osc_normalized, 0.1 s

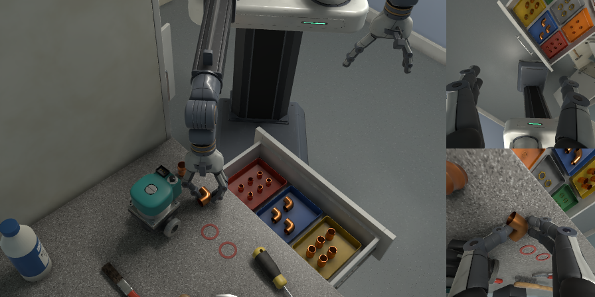R 797 -184 314, 22 6 -97, -1 100 6, 24, tips 0 -21 145, 12 20 146, -12 20 147. L 532 224 550, 0 0 -100, 0 -100 0, 126, tips 0 75 145, 12 -74 147, -12 -74 147. Camera 1443 -130 1299, -63 -2 -78, -6 100 2

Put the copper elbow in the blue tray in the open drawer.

[-0.003, -0.001, 0.025, 0.000, 0.000, 0.000, 0.87, 0.000, 0.000, 0.000, 0.000, 0.000, 0.000, 0.000, 0.000, 0.000, 0.000, 0.000, 0.000, 0.000, 0.000, 0.000, -1.00, 0.000, 0.000, 0.000, 0.000, 0.000, 0.000, 0.000, 0.000, 0.000]
